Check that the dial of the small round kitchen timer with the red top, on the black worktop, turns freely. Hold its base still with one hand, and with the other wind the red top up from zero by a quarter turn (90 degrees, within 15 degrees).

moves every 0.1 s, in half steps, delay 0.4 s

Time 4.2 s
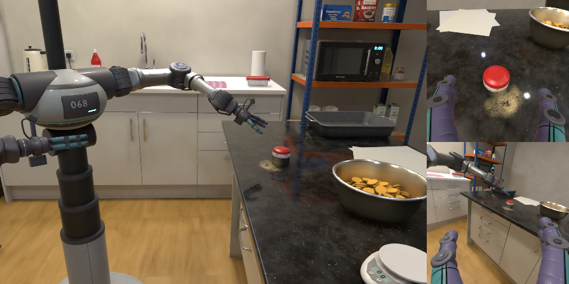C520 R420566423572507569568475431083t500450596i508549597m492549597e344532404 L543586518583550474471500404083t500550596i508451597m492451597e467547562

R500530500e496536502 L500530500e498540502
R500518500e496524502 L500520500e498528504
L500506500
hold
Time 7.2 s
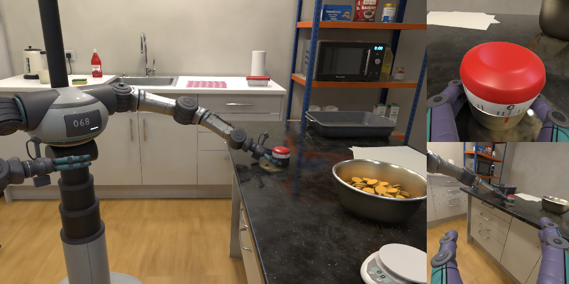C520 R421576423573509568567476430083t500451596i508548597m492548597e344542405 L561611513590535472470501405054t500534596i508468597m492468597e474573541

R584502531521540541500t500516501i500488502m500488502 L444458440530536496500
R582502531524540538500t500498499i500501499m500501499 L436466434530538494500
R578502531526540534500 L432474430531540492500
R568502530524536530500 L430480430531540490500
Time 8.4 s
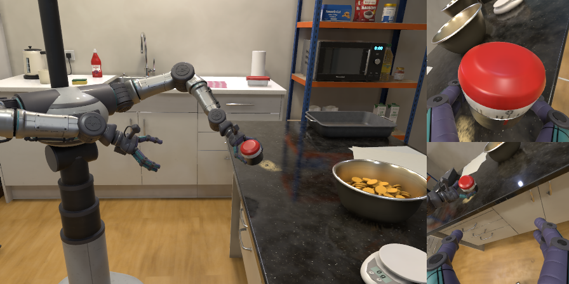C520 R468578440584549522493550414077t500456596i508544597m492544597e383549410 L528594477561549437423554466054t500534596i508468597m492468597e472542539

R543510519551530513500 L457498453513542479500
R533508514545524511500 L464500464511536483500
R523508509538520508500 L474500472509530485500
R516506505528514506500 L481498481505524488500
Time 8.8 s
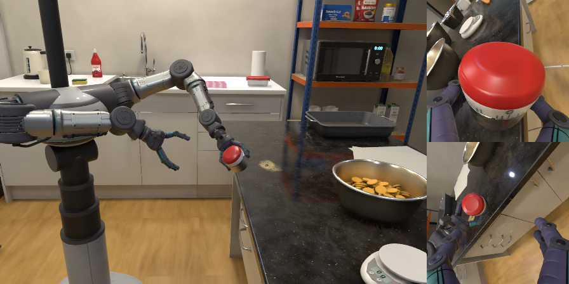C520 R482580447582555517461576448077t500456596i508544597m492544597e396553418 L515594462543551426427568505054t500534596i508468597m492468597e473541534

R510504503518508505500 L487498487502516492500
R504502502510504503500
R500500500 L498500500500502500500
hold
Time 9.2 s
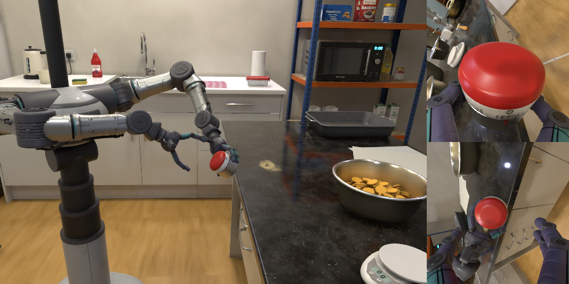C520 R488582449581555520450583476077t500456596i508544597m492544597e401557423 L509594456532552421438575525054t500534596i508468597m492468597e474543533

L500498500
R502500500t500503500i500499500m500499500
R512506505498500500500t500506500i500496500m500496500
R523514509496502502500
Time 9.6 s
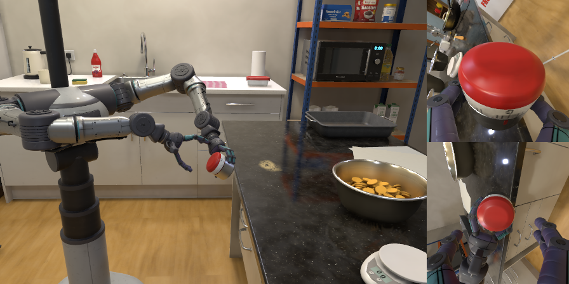C520 R489582450581555522448584483077t500456596i508544597m492544597e401558423 L507594455529552420441576528054t500534596i508468597m492468597e474544533

R533520510496504502500i500496500m500496500
R537522510t500502500i500496500m500496500
R531520510498502502500i500496500m500496500
R526516508t500502500i500496500m500496500
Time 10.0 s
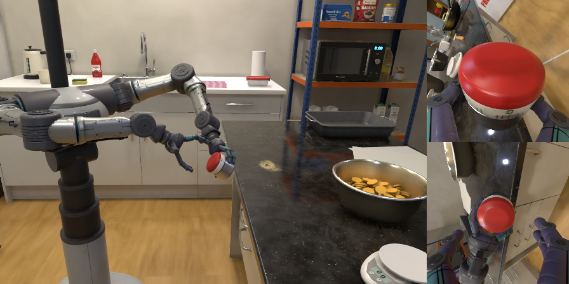C520 R491583450581555521448583482071t500459596i508542597m492542597e403559426 L508594455529552420441576528054t500534596i508468597m492468597e474544533

R520512505t500502500i500496500m500496500
R514508503t500503500i500496500m500496500
Rt500503500i500496500m500496500
R500502500t500498500i500496500m500496500
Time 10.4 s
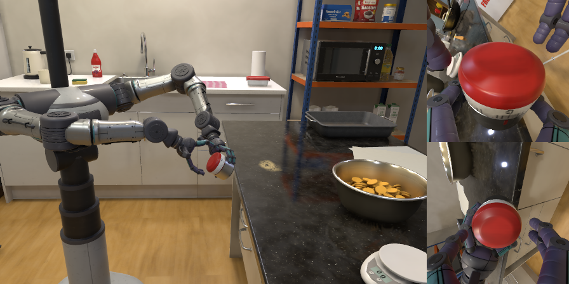C520 R498588452580557518446582482064t500462596i508537597m492537597e409562436 L508594455529552420441576528054t500534596i508468597m492468597e474544533

Ri500496500m500495500
R500500500i500496500m500501500
Ri500495500
Rt500510500i500495500m500495500
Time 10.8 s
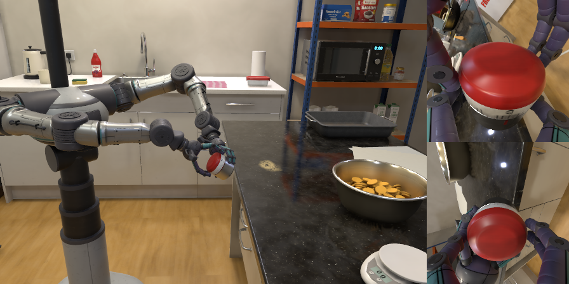C520 R500589453580557518446582482059t500463596i508533597m492534597e411564440 L508594455529552420441576528054t500534596i508468597m492468597e474544533

Rt500528497i500482498m500480498
Rt500541488i500470492m500469492
R498498502t500543484i500465489m500466490
Rt500543483i500465488m500465489
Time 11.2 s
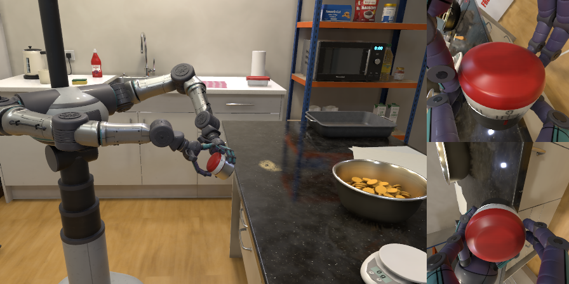C520 R501590453580557518446582482059t500462596i508531597m492533597e411564440 L508594455529552420441576528054t500534596i508468597m492468597e474544533

Ri500465488
hold
Rm500464489
hold
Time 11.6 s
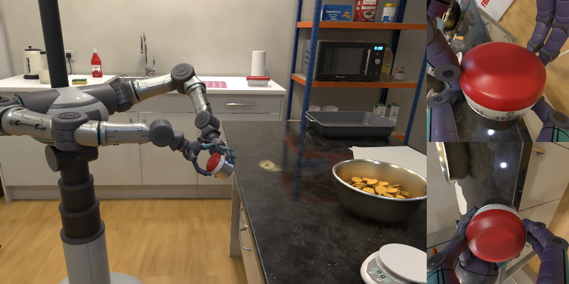C520 R500589453580557518446582482053t500466596i508530597m492531597e411564440 L507594455529552420441576528054t500534596i508469597m492468597e474544533

R500498500510506501500
R500498500528520506500
R498498500547534511500
R498498500567548514500
R500498500581556517500
R500498500585560517500
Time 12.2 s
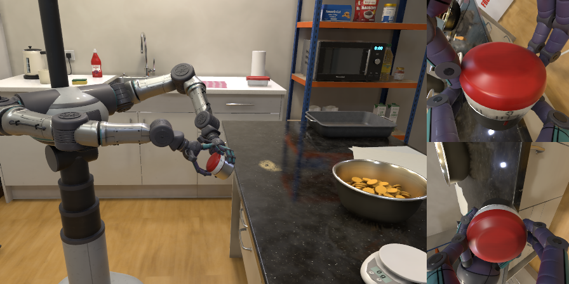C520 R501589453580557518442582499053t500466596i508530597m492531597e411564440 L508594455529552420441576528054t500534596i508469597m492468597e474544533

R498498500585560519500
R498496498585560519500
R500496498577554517500
R500498500561544512500
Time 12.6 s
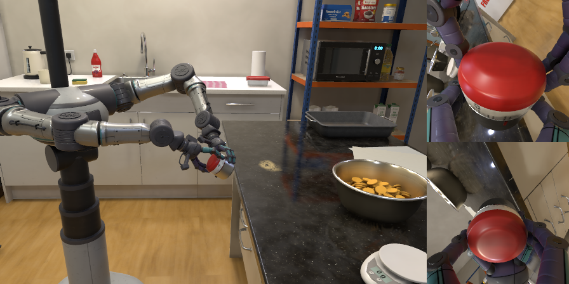C520 R500590453580557518444561557053t500466596i508530597m492532597e411564440 L508594455529552420441576528054t500534596i508469597m492468597e474544533

R500498498540528508500
R500496498518512503500
hold
R498498498
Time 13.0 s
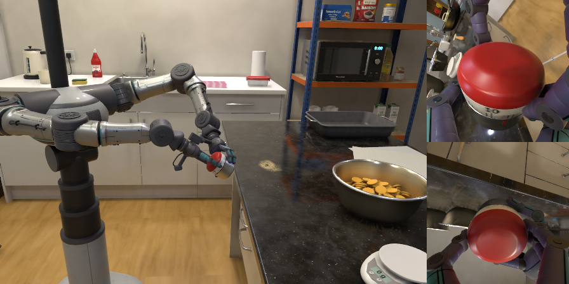C520 R500590453580557518473508596053t500466596i508531597m492532597e410564440 L508594455529553420441575528054t500534596i508468597m492468596e474544532

hold
hold
R500498498502502500500t500523496i500480497m500480497
R500498498504504502500t500499500i500500501m500500501
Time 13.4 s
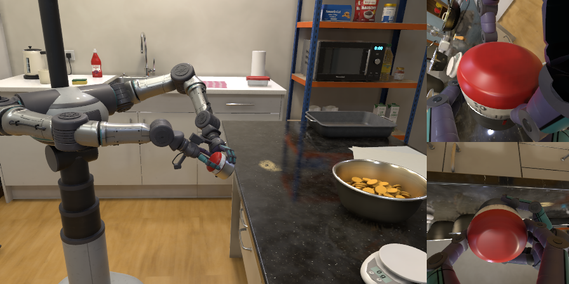C520 R500589453580556519475504597054t500466596i508531597m492532597e410564439 L508594455529553420441575528054t500534596i508468597m492468596e474544532

Ri500501500m500501500
Rt500499500
Rt500499500i500499500m500499500
R498496498t500499500i500499500m500499500
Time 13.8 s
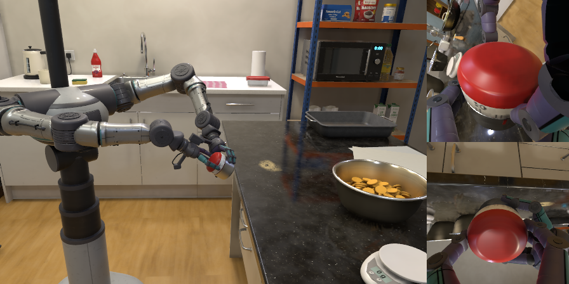C520 R500589453580557518476502597057t500465596i508533597m492534597e410564440 L508594455529553420441575528054t500534596i508468597m492468596e474544532

R494492498t500495500i500503500m500503500
R486488497t500493500i500507500m500508500 L500498502
R472482496t500493500i500510499m500511499 L502498504500496502500
R460474494i500507500m500506500 L505498508498490504500
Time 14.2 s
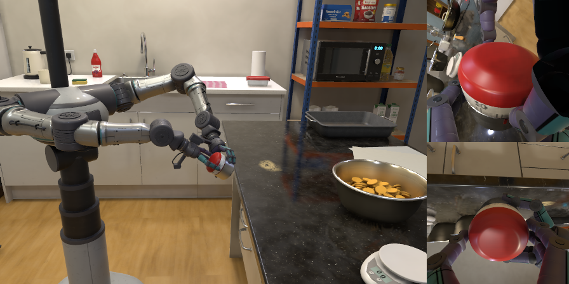C520 R500589453580557518477502597059t500464596i508534597m492535597e410563439 L508594455529552420441576528054t500534596i508468597m492468596e474544533

R452468491t500498500i500503500m500501500 L513498515496482508500
R450466491i500499500e463480448 L520496525493474514500
R454468491e469486458 L530496536491464517500
R462474492i500499500e472482468 L537498542487458519500
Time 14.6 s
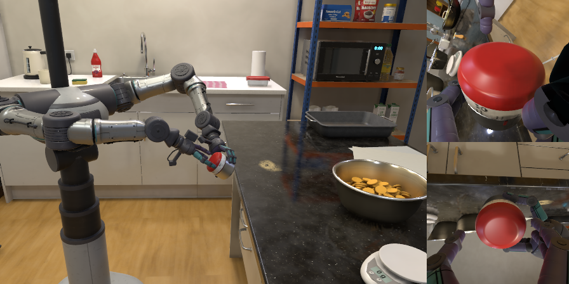C520 R495585451580557518477502597075t500457596i508543597m492544597e406560431 L508594456531552421439575526054t500534596i508468597m492468596e474543533

R474480494 L545498549485456519500
R482488497 L549500555483458519500
R490492499t500501500 L552500559481458519500
L554500561479456517500
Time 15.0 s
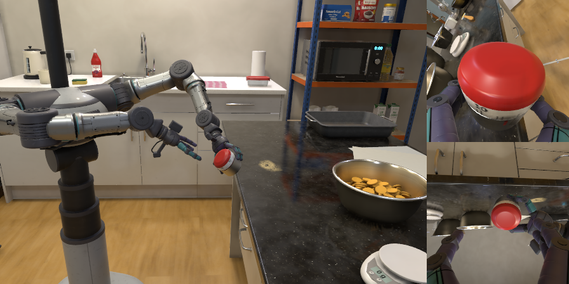C520 R485578449580557518477502597075t500456596i508542597m492543597e399555421 L516594464546551427425566499054t500534596i508468597m492468596e473541535

L558502564479458517500
L562506568477458515500
L564508572475458512500
L564510572473460512500
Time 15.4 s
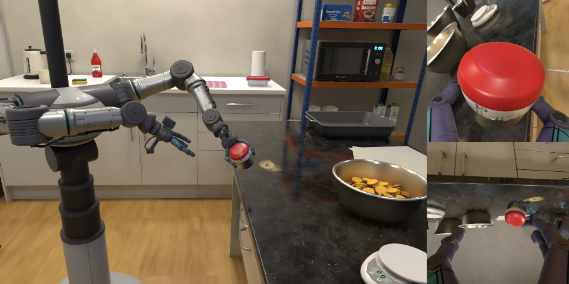C520 R483577449580557518477502597074t500457596i508542597m492543597e397554420 L528594477561548437423553465054t500534596i508468597m492468596e472542540

L566514572471460510500
L566518572471460508500
L564524570470462506500
L560532566470462506500
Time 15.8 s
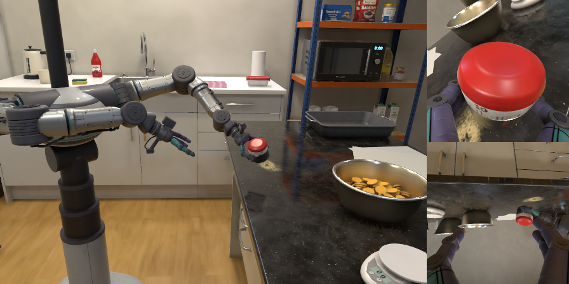C520 R483577449580557518477502597074t500457596i508542597m492543597e397554420 L540596491573545448432538438054t500534596i508468597m492468596e473549545

L551538555472466504500
L538538540476472503500
L522538527480478501500
L511534515484484501500
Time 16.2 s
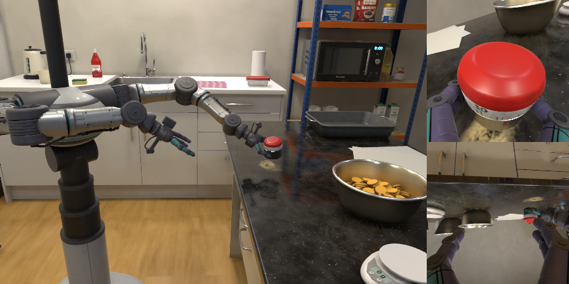C520 R483577449580557518477502597074t500457596i508542597m492543597e397554420 L555601507584539461452518414054t500534596i508468597m492468596e474561546

L506526506490490499500
L502516502494494500500
hold
hold
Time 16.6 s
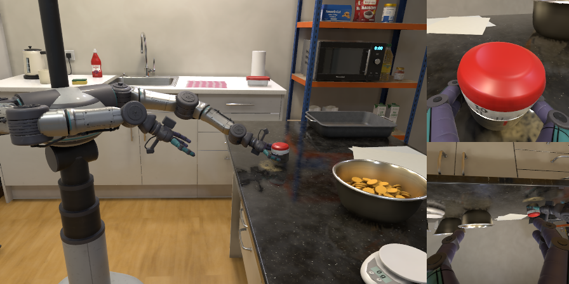C520 R483577449580557518477502597074t500457596i508542597m492543597e397554420 L561609513589535471468503405054t500534596i508468597m492468596e474572542

hold
L498502500t500476497i500519498m500519498
Lt500501500i500500501m500500501
Li500499500m500499500
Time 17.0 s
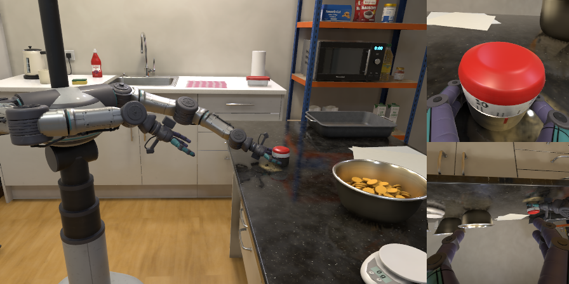C520 R483577449580557518477502597074t500457596i508542597m492543597e397554420 L561612514590534472470500405054t500534596i508468597m492468596e474575541

R500500500 L500502500
Lt500499500i500499500m500499500
Lt500499500
Lt500504500i500496500m500496500
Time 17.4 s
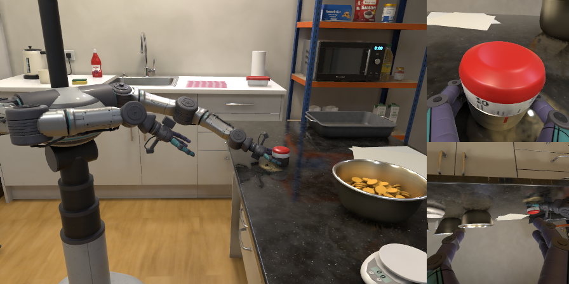C520 R483577449580557518477502597074t500457596i508542597m492543597e397554420 L561612514590534472470500405059t500536595i508467597m492466597e474575541

L498496500t500508500i500493500m500493500
L484488503t500511500i500490500m500490500
L467480510502500502500t500510500i500488500m500489500
L451470517502500508500t500507501m500491500
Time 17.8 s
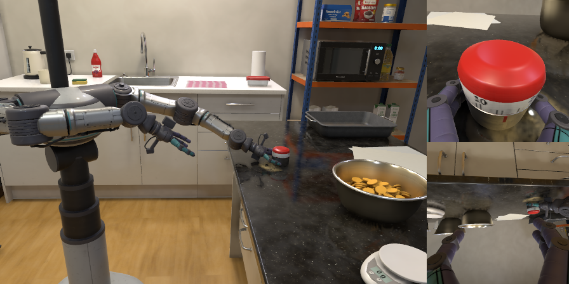C520 R483577449580557518477502597074t500457596i508542597m492543597e397554420 L561612514590534472470500405063t500538595i508464597m492464597e474575541

L441462520503498512500m500495500
L437458522503498512500t500501500
L439456518503500514500
L447458513503502514500
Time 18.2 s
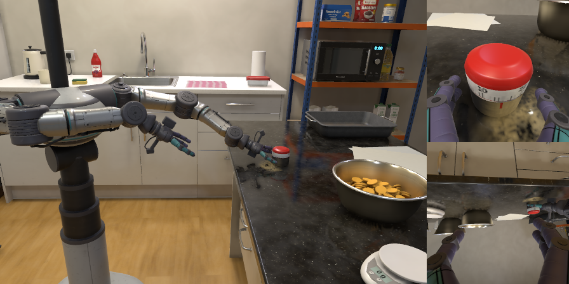C520 R483577449580557518477502597074t500457596i508542597m492543597e397554420 L555608515589536472470500405083t500549596i508452597m492452597e472567550

L457464509503502510500
L469472508503500508500
L480480505504500506500
L490488501
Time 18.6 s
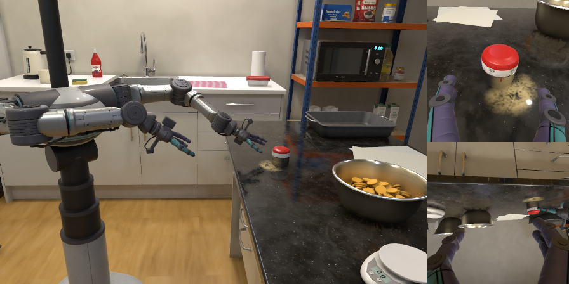C520 R483577449580557518477502597074t500457596i508542597m492543597e397554420 L542599520585546474471500404083t500550596i508451597m492450597e465561564

hold
hold
hold
hold
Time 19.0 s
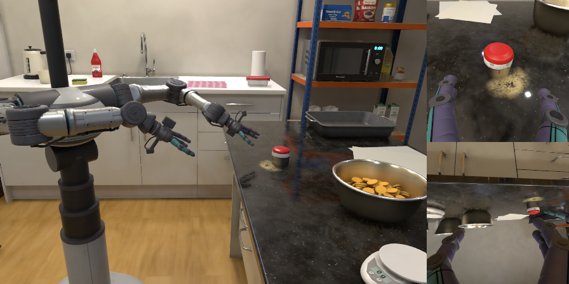C520 R483577449580557518477502597074t500457596i508542597m492543597e397554420 L537595521583550475471500404083t500550596i508451597m492450597e461562569

hold
hold
hold
hold
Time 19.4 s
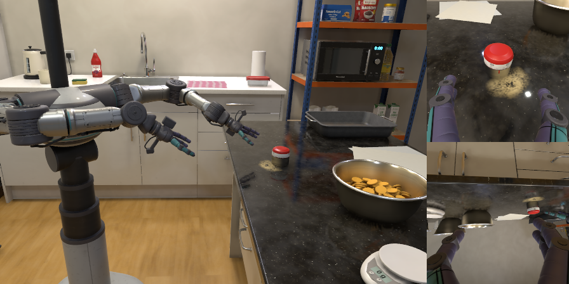C520 R483577449580557518477502597074t500457596i508542597m492543597e397554420 L537595521583550475471500404083t500550596i508451597m492450597e461562569

hold
hold
hold
hold
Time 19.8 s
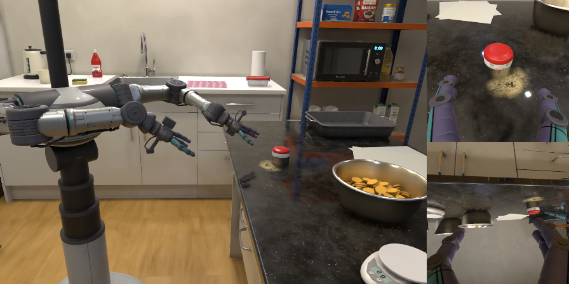C520 R483577449580557518477502597074t500457596i508542597m492543597e397554420 L537595521583550475471500404083t500550596i508451597m492450597e462562569

done
